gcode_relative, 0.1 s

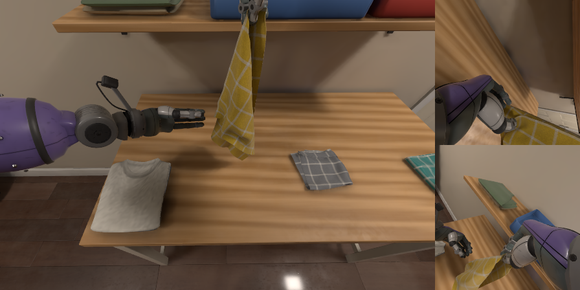R 504 -53 1220, 0 0 -100, 90 43 0, 0, tips 13 43 123, 22 49 125, 2 48 126, -12 47 122. L 502 47 1009, 4 -100 1, -75 -3 66, 31, tips 15 -24 124, 21 -69 125, 4 -70 125, -13 -70 122. Base. Head 0 52. Camera 159 -1 1316, 62 0 -78, 0 -100 0

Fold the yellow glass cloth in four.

T2 G91 G1 X-0.9 Y-4.9 Z0.0 A-0.1 B2.2 C0.8 S30.8
